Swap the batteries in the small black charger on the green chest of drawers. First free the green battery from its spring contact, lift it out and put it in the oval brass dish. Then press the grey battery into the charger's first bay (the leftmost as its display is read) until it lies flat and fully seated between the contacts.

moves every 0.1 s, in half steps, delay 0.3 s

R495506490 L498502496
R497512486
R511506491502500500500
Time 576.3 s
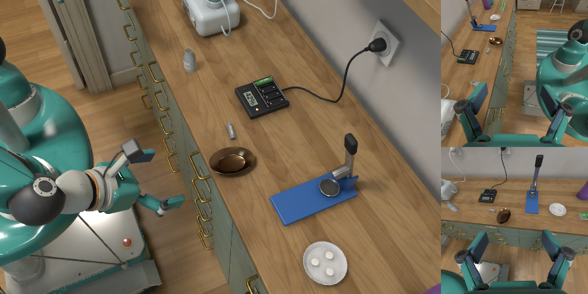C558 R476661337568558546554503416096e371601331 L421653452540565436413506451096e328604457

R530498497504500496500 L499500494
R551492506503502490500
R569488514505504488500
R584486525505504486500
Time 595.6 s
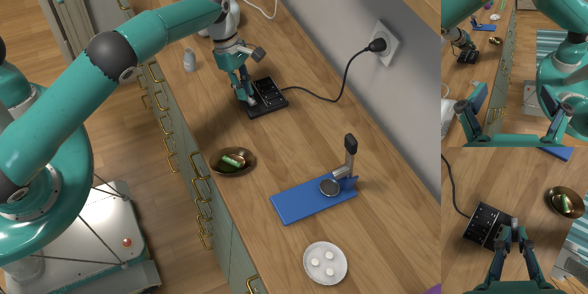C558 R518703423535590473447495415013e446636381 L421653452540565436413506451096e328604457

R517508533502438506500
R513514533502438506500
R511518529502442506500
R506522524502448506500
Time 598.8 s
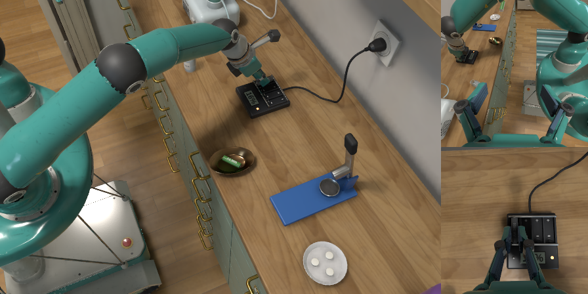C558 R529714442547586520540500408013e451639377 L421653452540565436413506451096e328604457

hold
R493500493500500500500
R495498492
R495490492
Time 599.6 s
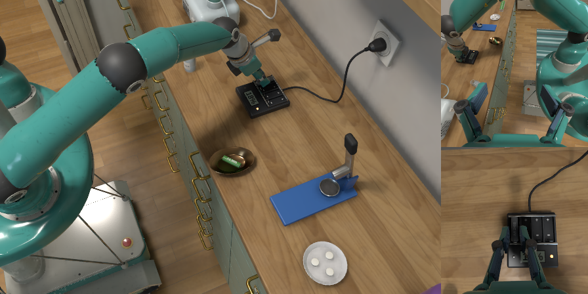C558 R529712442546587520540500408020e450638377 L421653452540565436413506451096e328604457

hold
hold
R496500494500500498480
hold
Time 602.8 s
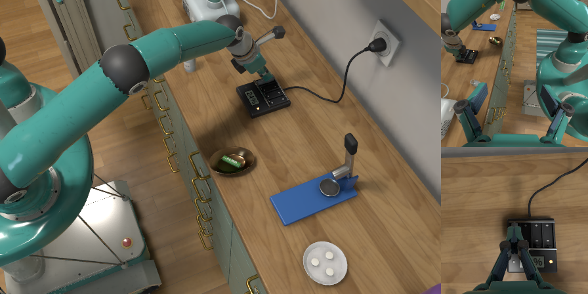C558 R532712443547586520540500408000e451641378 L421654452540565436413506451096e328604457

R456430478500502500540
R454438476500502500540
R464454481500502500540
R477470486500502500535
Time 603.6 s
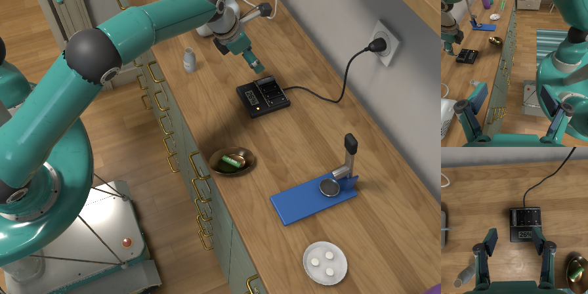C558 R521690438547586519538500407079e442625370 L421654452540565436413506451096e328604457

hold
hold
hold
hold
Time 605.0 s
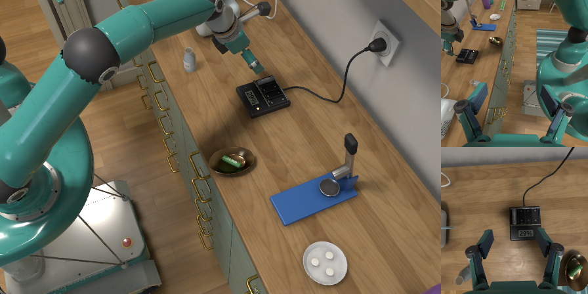C558 R520690438546587519538500407080e442625370 L421654452540565436413506451096e328604457

done
